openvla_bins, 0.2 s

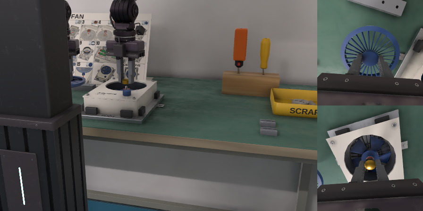R -102 -84 1086, 0 95 31, 91 13 -39, 25. L -315 -96 1138, 0 95 31, 100 2 -7, 37. Base. Camera 337, 0 -95 -31

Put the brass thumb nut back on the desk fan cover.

128 130 129 128 128 128 0 128 128 128 128 128 128 64 128 128 128
